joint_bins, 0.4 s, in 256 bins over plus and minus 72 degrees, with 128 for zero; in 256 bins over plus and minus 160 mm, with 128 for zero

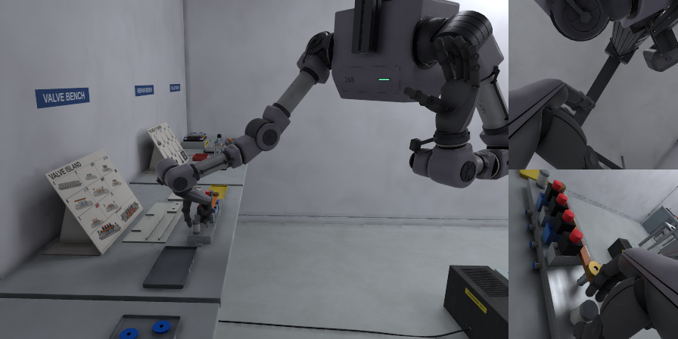R joints 35 6 38 -5 -109 164, 444 -377 73, 0 1 -100, -98 -18 0, 36, tips 18 20 124, 23 71 125, 5 73 125, -11 40 64, -27 38 58. L joints -40 11 137 7 69 5, 244 277 573, 76 -17 62, 61 -13 -78, 96, tips 15 12 123, 26 -105 124, 5 -106 125, -16 -106 122, -40 -102 103. Torso joints 668. Base. Camera 916 700 545, -53 -81 -24, -84 54 1

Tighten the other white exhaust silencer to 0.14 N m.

126 128 134 126 124 125 86 127 129 128 128 128 128 128 128 128 128 128 129 128 128 128 128 128 128 128 128 128 255 128 128 128 128 128 128 128 128 128 128 128 128 128 128 128 128 128 128 128
